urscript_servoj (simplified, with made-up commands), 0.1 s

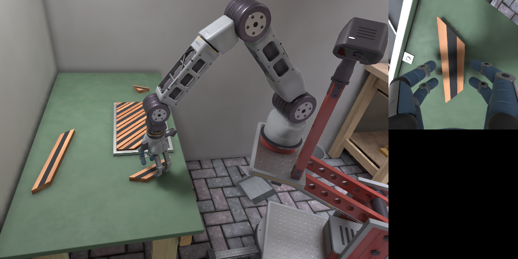R joints -37 38 105 0 37 -112, 735 328 38, 0 0 -100, -86 51 0, 60, tips 18 -38 146, 18 38 146, -18 38 146, -18 -38 146. Torso joints 374. Base. Camera 456 1019 767, 17 -79 -59, -95 -29 11
servoj([-0.6429, 0.6552, 1.8410, -0.0056, 0.6434, -1.9633])
rq_move(134)
set_thumb([0.018, -0.038, 0.146])
set_index([0.018, 0.038, 0.146])
set_middle([-0.018, 0.038, 0.146])
set_ring([-0.018, -0.038, 0.146])
set_torso([0.374])
set_base([0.000, 0.000, 0.0000])

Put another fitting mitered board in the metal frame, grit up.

servoj([-0.6421, 0.6757, 1.8429, -0.0058, 0.6199, -1.9641])
rq_move(140)
set_thumb([0.018, -0.036, 0.146])
set_index([0.018, 0.035, 0.146])
set_middle([-0.018, 0.035, 0.146])
set_ring([-0.018, -0.035, 0.146])
set_base([0.000, 0.000, 0.0001])
